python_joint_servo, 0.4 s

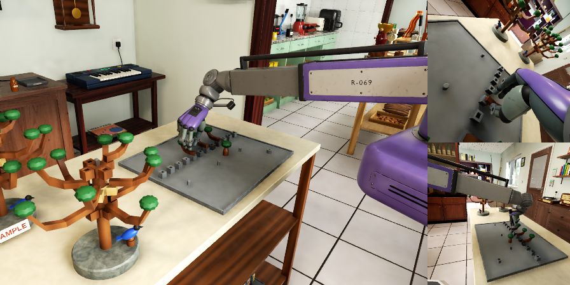R joints -10 77 223 38 -80 -109, 700 224 62, 11 4 -99, -32 95 0, 19, tips 15 31 122, 24 65 123, 6 65 123, -8 31 78, -18 32 70. Torso joints 706. Base. Camera -132 765 531, 72 -55 -42, -59 -81 5
arm.servo_j([-0.168, 1.352, 0.223, 0.667, -1.403, -1.903])
arm.gripper.move(0.019)
arm.move_thumb(0.015, 0.031, 0.122)
arm.move_index(0.024, 0.065, 0.123)
arm.move_middle(0.006, 0.065, 0.123)
arm.move_ring(-0.008, 0.031, 0.078)
arm.move_little(-0.018, 0.032, 0.070)
torso.move(0.706)
base.move(0.000, 0.000, 0.000)

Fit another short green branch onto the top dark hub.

arm.servo_j([-0.169, 1.341, 0.228, 0.662, -1.406, -1.909])
arm.move_thumb(0.015, 0.030, 0.122)
arm.move_middle(0.006, 0.064, 0.123)
